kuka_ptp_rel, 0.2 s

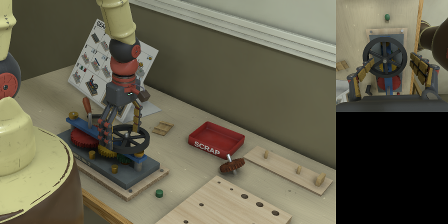R joints 4 6 44 110 0 20 -87, 432 -24 144, -1 0 -100, -99 11 1, 112. Torso joints 382. Base. Camera -412 -665 823, 76 44 -48, 54 -84 8

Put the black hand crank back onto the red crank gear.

PTP_REL {A1 0.08, A2 -2.33, A3 -1.62, A4 1.15, A5 0.00, A6 2.80, A7 -0.09}
